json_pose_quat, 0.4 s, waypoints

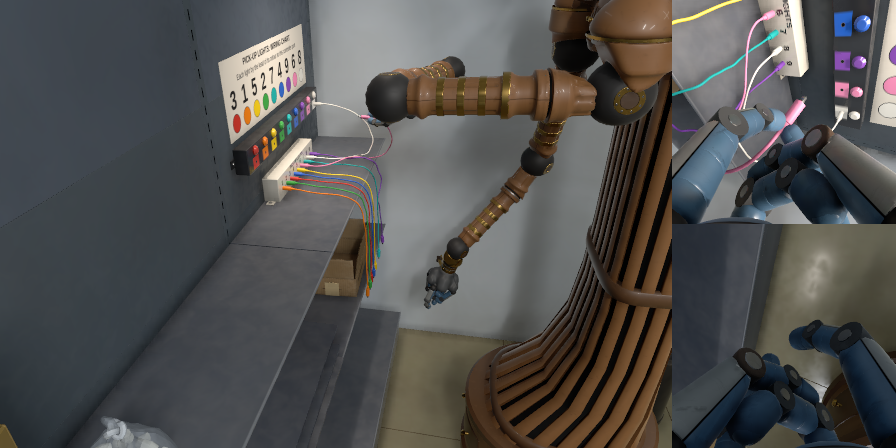R 442 -325 381, 30 -2 -95, -82 50 -27, 0, tips 0 27 136, 20 1 179, 0 -25 92, -20 0 178. L 652 -216 1175, 83 -17 -53, 53 54 65, 0, tips 0 -29 135, 11 0 178, 0 27 88, -9 0 177. Base. Camera 379 1309 1641, 23 -85 -48, -97 -23 -5
{"right": {"position": [0.442, -0.325, 0.381], "rotation": [0.127, -0.493, 0.857, -0.083], "gripper": 0.000, "thumb": [0.000, 0.027, 0.136], "index": [0.020, 0.001, 0.179], "middle": [0.000, -0.025, 0.092], "ring": [-0.020, 0.000, 0.178]}, "left": {"position": [0.652, -0.216, 1.175], "rotation": [0.456, 0.450, 0.750, 0.163], "gripper": 0.000, "thumb": [0.000, -0.029, 0.135], "index": [0.011, 0.000, 0.178], "middle": [0.000, 0.027, 0.088], "ring": [-0.009, 0.000, 0.177]}, "base": [0.000, 0.000, 0.000]}

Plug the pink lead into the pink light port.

{"right": {"thumb": [0.000, 0.035, 0.122], "index": [0.020, 0.000, 0.179], "middle": [0.000, -0.023, 0.104]}, "left": {"position": [0.711, -0.267, 1.186], "rotation": [0.396, 0.558, 0.716, 0.138], "thumb": [0.000, -0.034, 0.122], "index": [-0.003, 0.000, 0.169], "middle": [0.000, 0.026, 0.101], "ring": [0.005, -0.001, 0.168]}}
